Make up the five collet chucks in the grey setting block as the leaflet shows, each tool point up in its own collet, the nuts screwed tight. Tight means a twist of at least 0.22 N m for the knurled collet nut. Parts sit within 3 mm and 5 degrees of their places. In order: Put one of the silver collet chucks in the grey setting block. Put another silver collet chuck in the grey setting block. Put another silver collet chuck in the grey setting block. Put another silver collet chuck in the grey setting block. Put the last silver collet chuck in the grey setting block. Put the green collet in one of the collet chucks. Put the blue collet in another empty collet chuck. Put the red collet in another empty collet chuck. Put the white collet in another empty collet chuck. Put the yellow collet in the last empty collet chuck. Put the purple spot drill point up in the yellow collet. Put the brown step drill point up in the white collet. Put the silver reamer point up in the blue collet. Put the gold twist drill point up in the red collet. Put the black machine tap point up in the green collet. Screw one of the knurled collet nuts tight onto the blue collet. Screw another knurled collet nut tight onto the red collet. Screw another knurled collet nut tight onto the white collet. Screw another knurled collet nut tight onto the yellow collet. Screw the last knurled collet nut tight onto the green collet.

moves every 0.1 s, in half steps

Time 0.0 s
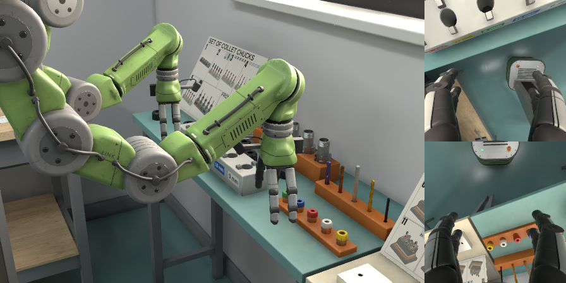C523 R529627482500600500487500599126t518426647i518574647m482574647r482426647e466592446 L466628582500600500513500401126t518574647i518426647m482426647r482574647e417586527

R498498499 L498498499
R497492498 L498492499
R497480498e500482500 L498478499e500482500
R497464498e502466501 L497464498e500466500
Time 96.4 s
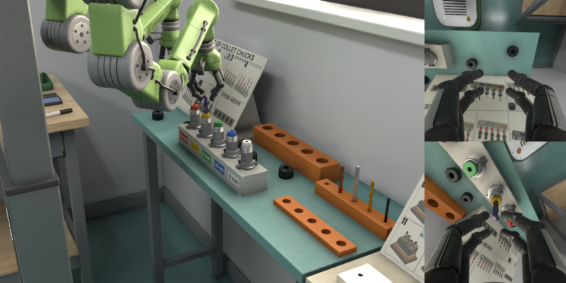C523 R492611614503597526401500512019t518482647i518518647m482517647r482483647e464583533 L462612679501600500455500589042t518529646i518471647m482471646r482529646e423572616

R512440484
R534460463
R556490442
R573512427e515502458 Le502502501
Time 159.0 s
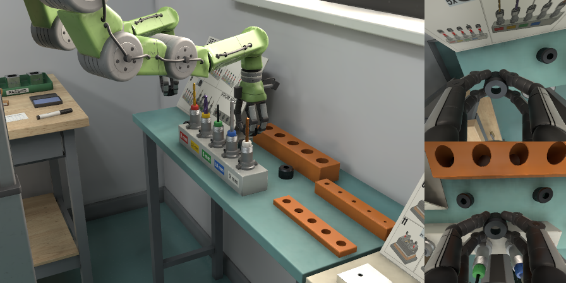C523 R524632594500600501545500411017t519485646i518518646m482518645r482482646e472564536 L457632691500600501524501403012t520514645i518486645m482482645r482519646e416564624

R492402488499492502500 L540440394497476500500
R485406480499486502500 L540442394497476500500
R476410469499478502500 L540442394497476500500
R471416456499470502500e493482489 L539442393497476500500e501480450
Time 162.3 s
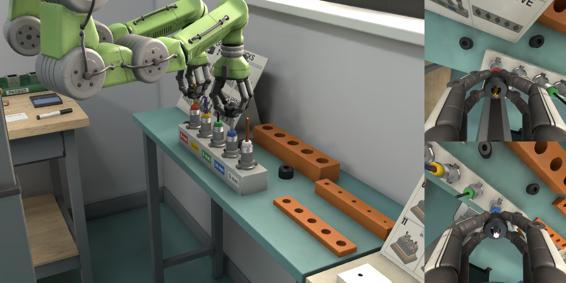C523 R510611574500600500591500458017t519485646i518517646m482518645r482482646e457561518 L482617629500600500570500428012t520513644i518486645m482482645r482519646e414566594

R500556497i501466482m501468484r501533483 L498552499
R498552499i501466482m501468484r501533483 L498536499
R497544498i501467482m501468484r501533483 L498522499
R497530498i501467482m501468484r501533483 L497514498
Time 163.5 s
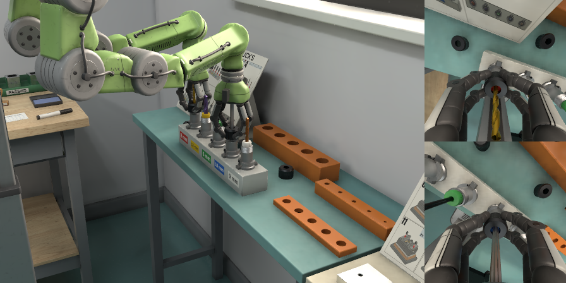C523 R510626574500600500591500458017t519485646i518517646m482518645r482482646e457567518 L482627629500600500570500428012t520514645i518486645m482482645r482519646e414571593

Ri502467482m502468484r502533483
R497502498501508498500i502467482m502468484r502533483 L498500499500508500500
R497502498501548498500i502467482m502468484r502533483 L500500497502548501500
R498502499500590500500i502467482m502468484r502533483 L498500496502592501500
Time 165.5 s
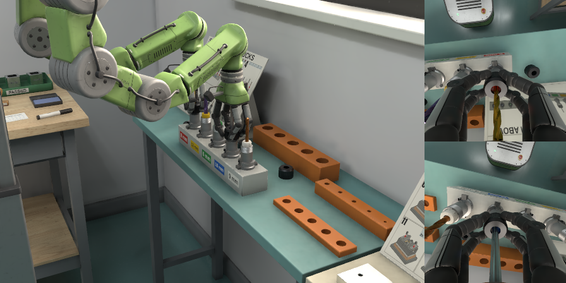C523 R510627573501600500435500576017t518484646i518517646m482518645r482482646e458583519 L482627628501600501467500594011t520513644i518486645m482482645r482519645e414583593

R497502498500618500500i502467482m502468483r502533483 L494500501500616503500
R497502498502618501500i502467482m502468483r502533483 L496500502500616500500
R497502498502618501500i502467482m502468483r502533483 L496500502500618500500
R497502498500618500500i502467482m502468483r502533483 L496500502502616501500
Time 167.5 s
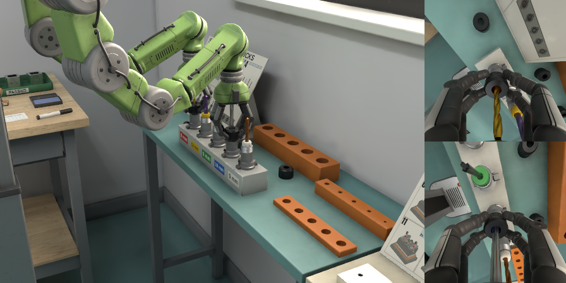C523 R510627574501600500597499523022t519482646i518520646m482521646r482480646e459589520 L482627629500600500599500488027t520522646i518479646m482478646r482524646e417589595

Rt500493500i500505500m500505500r500494500 Lt498506501i500494501m500495501r500505501
Rt500492500i500506500m500506500r500493500 Lt499501500i500499500m500499500r500502500
Rt500494500m500506500r500495500 Lt499498500r500499500
Rt500498500i500502500m500502500r500498500
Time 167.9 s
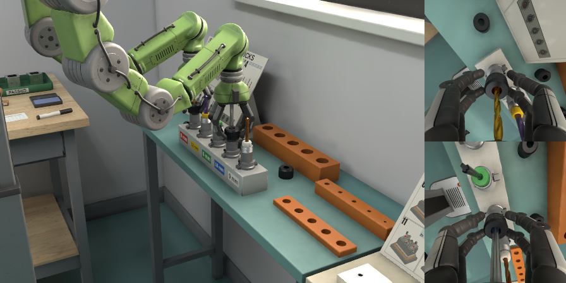C523 R510627574501600500597499523035t518474646i518526646m482526646r482474646e459589520 L482627629500600500599500488038t518527647i518473647m482473647r482527647e417589595

Lt500499500
hold
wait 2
R500502497500492500500 L500498497500492500500
R498502496500452500500 L500498497500454500500e501500498
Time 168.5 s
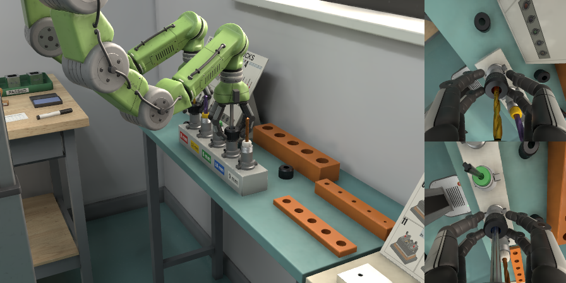C523 R510627574501600500597499525036t518474646i518526646m482527646r482474646e459589520 L482627629500600500600500490037t518526647i518473647m482473647r482526647e417589595

R498502496500410500500 L497498498500412500500
R498500496500390500500 L497496498500390500500
R498500496499384502500 L498496496500386500500
R498500496498384499500 L498496496500386500500
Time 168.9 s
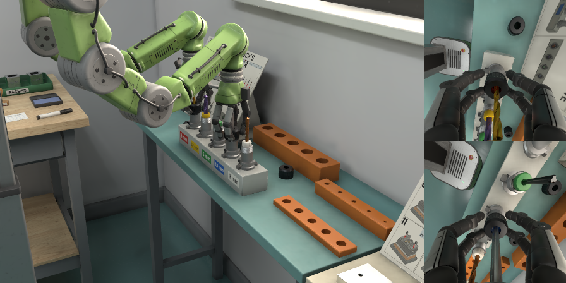C523 R510627573500600500546500589036t518474646i518526646m482527646r482474646e459587520 L482627629500600500574500567037t518526647i518473647m482473647r482526647e416587594

R500500497500384500500 L498496496500386500500e498492499
R500498497500384500500 L500496497500386500500
R500498497500384500500 L500496497500386500500
R500498497500386500500 L500498497500386500500
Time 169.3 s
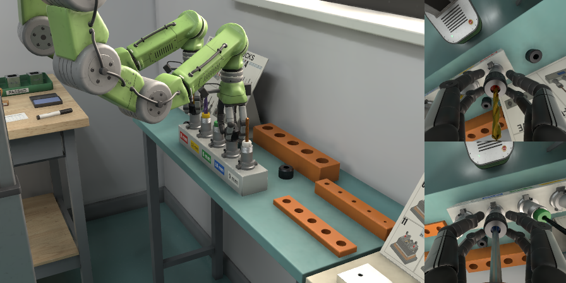C523 R510626573500600500464500593036t518474646i518526646m482527646r482474646e458584519 L482626628500600500499500600037t518526647i518473647m482473647r482526647e415584594

R498498499500386500500 L500498497500386500500
R498498499498386499500 L500496497501386498500
R498496499498386499500 L500496497501386498500
R498496499500386500500 L500496497498386499500
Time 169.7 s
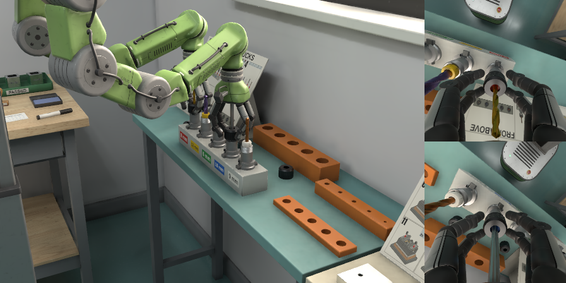C523 R510626573500600500406500535036t518474646i518526646m482527646r482474646e458581519 L482626628500600501424500565037t518526647i518473647m482473647r482526647e415580593

R500496497500386500500e500494500 L498496499498386499500e502488501
R500496500500386500500 L500496500500386500500
R500496500500386500500 L500498500500386500500
R498498499500386500500 L498496499500386500500
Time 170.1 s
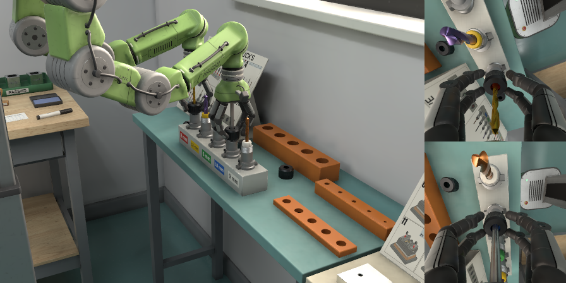C523 R510626573500600500412500453036t518474646i518526646m482527646r482474646e458579519 L482626628500600500401500487037t518526647i518473647m482473647r482526647e415577593

R497498498500386500500 L498496499500386500500
R497496498500386500500 L498496499501388498500
R498496499500386500500e500492500 L498496499501386498500e498488499
R498496499501386498500 L498496499501386498500
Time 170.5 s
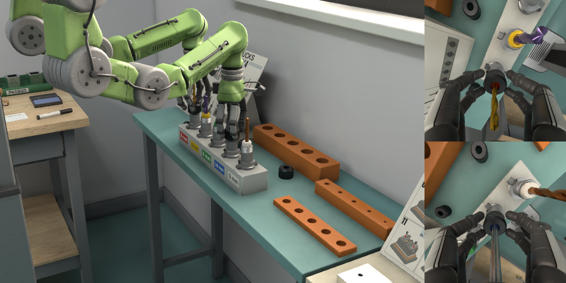C523 R510625573500600500477500403036t518474646i518526646m482527646r482474646e457576518 L482625628500600500444500417037t518526647i518473647m482473647r482526647e414573593

R498496499500386500500t500502500i500498500m500498500r500502500 L498496499500386500500t500497500i500504500m500503500r500497500
R498498499500386500500t500504500i500495500m500496500r500504500 L497496498498386499500t500494500i500506500m500505500r500495500
R500498497500386500500t500504500r500504500 L498496499500386497500m500505500r500495500
R498498496500386500500t500504500i500495500m500496500r500504500e500492500 L497498498500386500500t500494500i500506500m500505500r500495500e500488500
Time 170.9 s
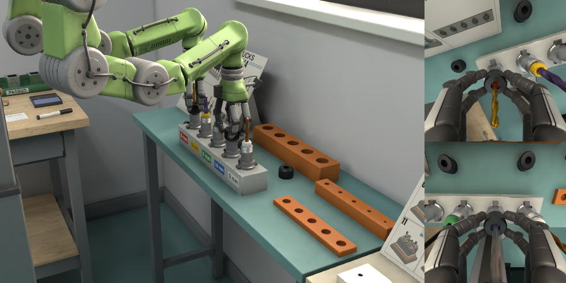C523 R510625573500600500557500418028t518478646i518522646m482523646r482477646e457573518 L482625628500600500525500403027t518522647i518479647m482478647r482521647e413568593

R497496498500394500500t500504500i500495500m500496500r500504500 L497496498500394500500t500499500i500506500m500505500r500495500
R498496499500434500500t500499500i500495500m500496500r500504500 L498496499500434500500i500501500m500505500r500495500
R497498498500474500500i500501500m500496500r500504500 L498498499500476500500t500494498i500507497m500506498r500494498
Rt499500500i500499500m500501500r500499500 L497498498t500484494i500519492m500518493r500481492
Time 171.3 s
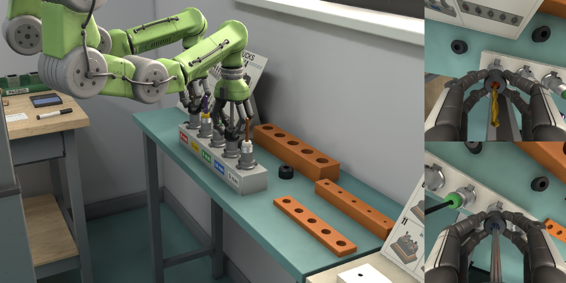C523 R510625573500600500585500448026t518478646i518520647m482520646r482480647e457572518 L482625628500600500561500421023t518519647i518481647m482481647r482519647e413567593

Rt500510497i500486495m500488496r500513496 Lt500480491i500527487m500525488r500473487
Rt500520493i500472488m500475489r500525489 Lt500482492i500526488
Rt500522491i500469485m500471486r500529486 Lr500476489
Rm500473487 Lt499484494m500522490
R497496500m500473487
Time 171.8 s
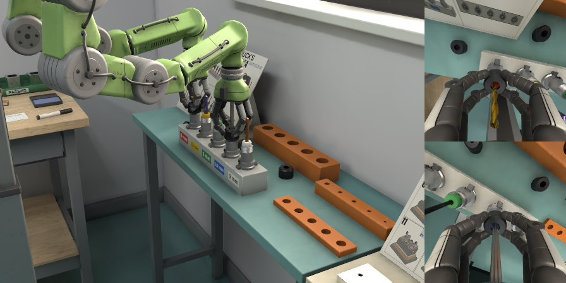C523 R510625573500600500585500448020t519482646i518517646m482518645r482483645e457572518 L482625628500600500561500420019t519517646i518482646m482483646r482517646e413567593

Ri500470485
hold
hold
R498498499500548500500 L497496498500546500500
R498498499500594500500 L497496498500592500500
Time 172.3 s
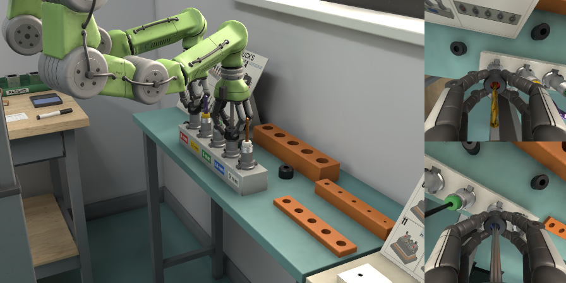C523 R510625573500600500578500437020t519482646i518517646m482518645r482483645e457573518 L482625628500600500550500413018t519517646i518482646m482483646r482517646e413567593

R498498499500612500500t500521490i500469484m500471486r500528486 L498498499502612501500t499483492i500527487m500524489r500475488
R498498499501614498500t500523489i500466482m500469484r500530484 L498498499500614500500t499481491i500530485m500527487r500472486
R497500500501616498500 L498498499500614500500t499478490i500533483m500530485r500469484
R498500499500616500500e502508504 L497498500500614500500t499478489i500535481m500532483r500468482e503524502
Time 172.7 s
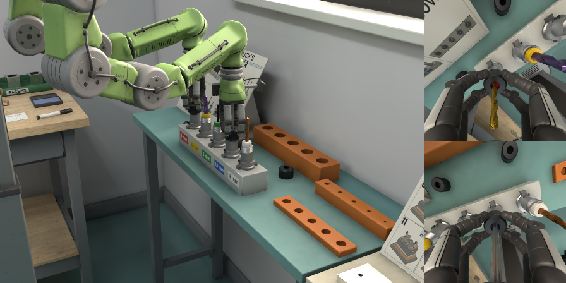C523 R510625573501600500505500400019t519482646i518517646m482517645r482484645e457577518 L482625628500600500470500405018t519516646i518482646m482483646r482516646e414570593

R498500499502614501500 L498498499500614500500
R498500499500614500500 L498498499500614500500
R498498499500614500500 L498498499502614501500
R498498499500614500500 L497498498502614501500
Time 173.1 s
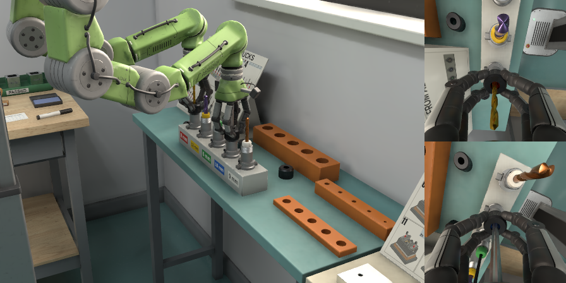C523 R510625574500600500429500430019t519482646i518517646m482517645r482484645e458579519 L482625628500600500409500459017t519516646i518482646m482484645r482516645e414575593

R498500499502614501500 L497498498500616500500
R498498499500614500500 L497498498500614500500
R497498498500614500500 L497498498500614500500
R497498498501614498500 L497498498502614501500
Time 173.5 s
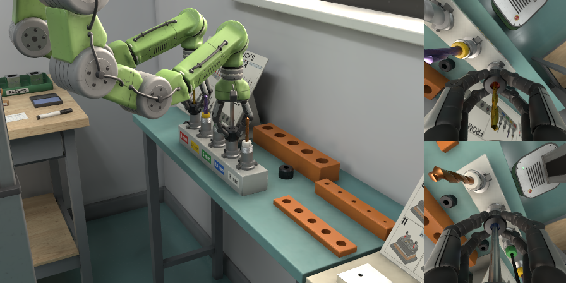C523 R510625574500600500400500507019t519482646i518517646m482517645r482484645e458582519 L482625628501600500409501542017t519516645i518482646m482484645r482516645e414578593

R497500498501614498500 L497498498502614501500
R497500498500614500500 L497498498502614501500
R497498498502614501500 L497498498500614500500
R497498498502614501500 L497498498502614501500
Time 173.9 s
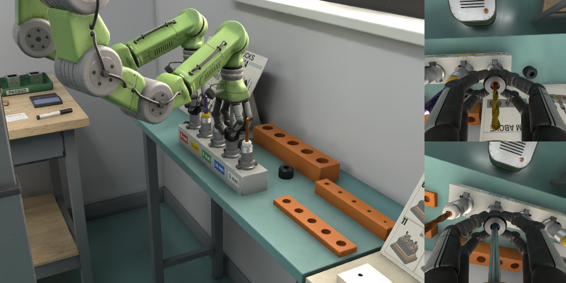C523 R510625574500600500431500572019t519482646i518517646m482517645r482484645e459585520 L482625628500600500461500592017t519516645i518482646m482484645r482516645e415581594

R497500498500614500500 L497498498502614501500
R496500499500614500500 L497498498502614501500
R496498499500614500500 L496498499500614500500i501534482m501531484r501468483
R496498499500614500500 L497498500500614500500i501534482m501531484r501468483
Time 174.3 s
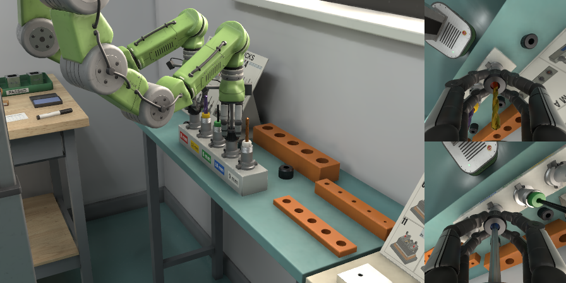C523 R510625573500600500519500598019t519482646i518517646m482517645r482484645e459587520 L482625628500600500552500585017t519516645i518482646m482484645r482516645e416584594

R496500499500614500500 L497498500502614501500i501534482m501531484r501468483
R496500499500614500500 L497498498502614501500i501534482m501531484r501468483
R496500499500614500500 L496498499500614500500i501534482m501531484r501468483
R497500500500606500500t499523489i501466481m501470484r501530484 L497498500500606500500i501534482m501531484r501468483
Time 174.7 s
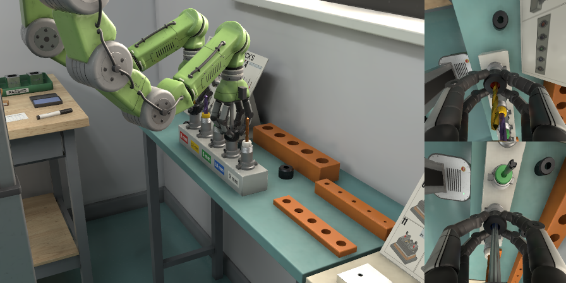C523 R510625573500600500586500551019t519482646i518517646m482517645r482484645e460590521 L482625628500600500598500517017t519516645i518483646m482484645r482516645e417586595

R497498500500568500500i501466481m501470484r501530484 L497498500500566500500i501534482m502531484r501468483
Ri501466481m501470484r501530484 L497498500500524500500i502534482m502531484r502468483
Ri501467482m501470485r501530485 Li502534482m502531484r502468483
Ri501467482m501470485r501530485 Li502534482m502531484r502468483
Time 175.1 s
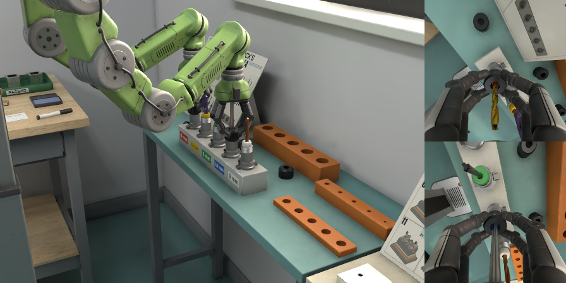C523 R510625573500600500597500523019t519482646i518517646m482517645r482484645e460590521 L482625628500600500599500488017t519516645i518483646m482484645r482516645e417587595

Rt499518492i501474487m501477489r501523489 Lt499484493i501527488m501524489r501475488
Rt500506498i500490497m500492497r500508497 Lt499494498i501510497m500509497r500491497
Rt500499500i500501500m500501500r500499500 Lt500501500i500499500m500499500r500501500
Rt500499500r500499500 Lt500501500i500499500m500499500
Rt500498500i500501500m500501500r500499500 Lt500501500i500499500m500498500r500501500
Rt500498500i500501500m500501500r500498500 Lt500501500i500498500m500498500r500501500
Rt500495500i500506500m500504500r500495500 Lt499505500i500494500m500494500r500505500
Ri500507500m500506500r500493500 Lt499507500i500493500m500492500r500507500
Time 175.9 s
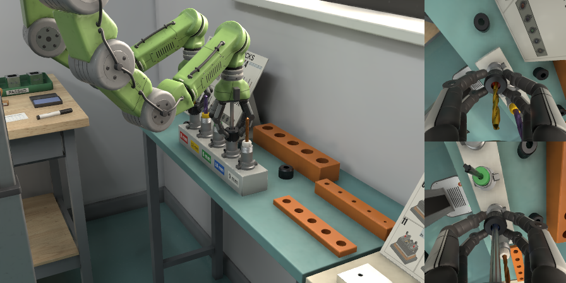C523 R510625574500600500597500523030t519476646i518522646m482522646r482478646e460590521 L482625628500600500599500488028t519522646i518477646m482478646r482522646e417587595

Rm500506500 L498498499t499508500i500494500m500493500r500507500
Ri500502500m500503501r500497501 Lt499504500i500498500m500497500r500505500
Rt500499501 Lt500501500r500501500
Lt500499500
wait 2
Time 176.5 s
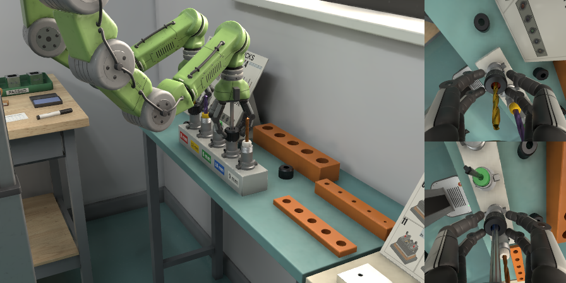C523 R510625574500600500597500523036t519474647i518526646m482526647r482474647e460590521 L482625628500600500599500488037t519526646i518474647m482474646r482527646e417587595

R497498498500494500500 L498498499500494500500
R497498498500454500500 L498498499500454500500
R498498499500412500500 L498500499500412500500
R498500496500392500500 L497498498501392498500
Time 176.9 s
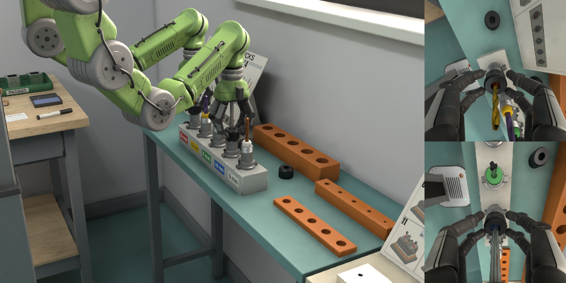C523 R510625574500600500584500554036t519474647i518526646m482526647r482474647e460589521 L482625629500600500598500521037t519526646i518474647m482474646r482526646e417586595

R500498497500388500500 L497498498501388498500
R498498496500386500500 L500498497500388500500
R498498499500386500500 L500498497500388500500
R498500499500388500500 L500498497500386500500
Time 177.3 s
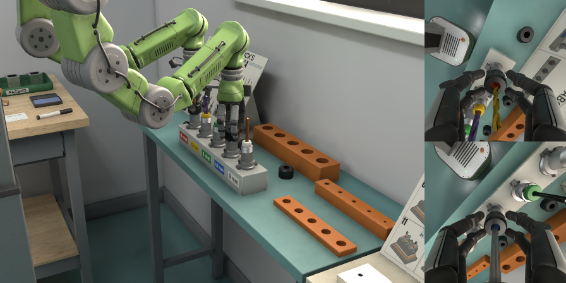C523 R510625573500600500517500599036t519474647i518526646m482526647r482474647e459588520 L482625628500600500551500586037t519526646i518474647m482474646r482526646e415582594

R498498499500388500500 L498498499500386500500e500490500
R498498499500386500500 L498498499500388500500
R498498499500388500500 L498498499501388498500
R497500498500388500500 L498498499501386498500
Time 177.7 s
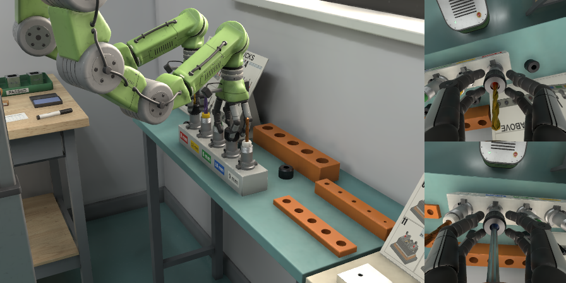C523 R510625574500600500438500579036t519474647i518526646m482526647r482474647e459585520 L482625628500600500470499595037t519526646i518474647m482474646r482526646e415579594

R497498498501388498500 L498498499498386499500
R500498497501386498500 L498498499498388499500
R500498497500388500500 L497498498500388500500
R498498499500388500500 L498498499500388500500
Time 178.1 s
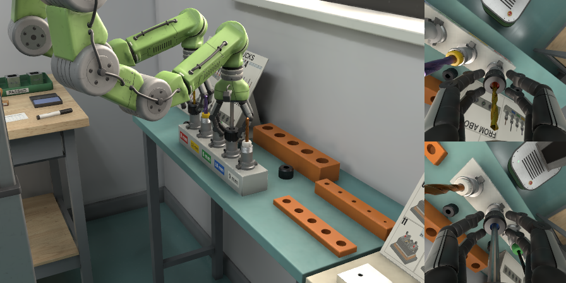C523 R510625574500600500400500507036t519474647i518526646m482526647r482474647e458582519 L482625628500600500409500541037t519526646i518474647m482474646r482526646e414575593

R498498499498388499500e500492500 L500500497500388500500e500490500
R498498499498388499500 L498498499501388498500
R498498499500386500500 L498498499501386498500
R497498498500386500500 L497498498500386500500
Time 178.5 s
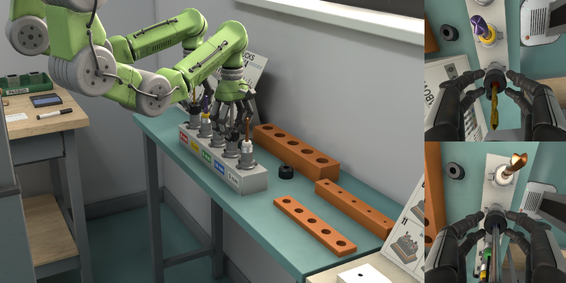C523 R510625574500600500428500431036t519474647i518526646m482526647r482474647e458580519 L482625628500600501408500460037t519526646i518474647m482474646r482526646e414572593

R498498496500388500500 L497498498498388499500
R497500498500388500500 L498498499500388497500
R498498499500386500500t500504500i500497500m500497500r500503500 L498498499500388500500t500498500i500503500m500502500r500498500
R498498499500388500500t500506500i500495500m500495500r500505500 L500496497500388500500t500496500i500505500m500504500r500496500e503490500
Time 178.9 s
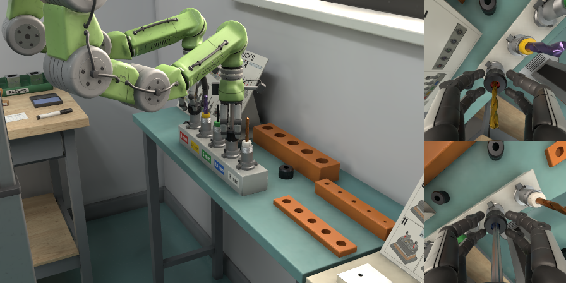C523 R510625574500600499503499400035t519475647i518526646m482526647r482474647e457577519 L482625628500600500468500405036t519526646i518474647m482474646r482526646e413568593

R500498497500388500500t500506500m500495500r500505500 L500498497500386500500t500496500
R500498497500386500500t500506500i500495500m500495500r500505500 L498498499501386498500t500496500i500505500m500504500r500496500
R498500499500394500500t500506500i500495500m500495500r500505500 L497498498500396500500t500496500i500505500m500504500r500496500
R498498499502434501500t500501500i500495500m500495500r500505500 L497498498500434500500t500496500i500505500r500496500
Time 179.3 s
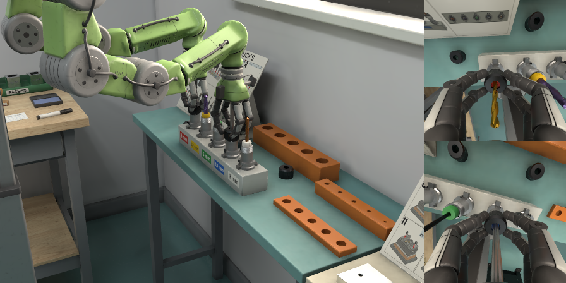C523 R510625574500600499575499434023t519482647i518521647m482520647r482480647e457573518 L482625628500600500547500412025t519521646i518480647m482479646r482521646e413565593

R497498498502476501500t500505498i500493498m500493498r500507498 Lt500501500i500500499m500504500r500496500
Rt499514494i500480492m500480492r500520492 Lt500501500i500499500r500496501
Rt499523489i500468484m500469484r500532483 L498498499500500500500t500499500i500502500m500501500r500499500
Rt499524487i500465481m500466481r500535480 L498498499t500489497i500515495m500512496r500487495
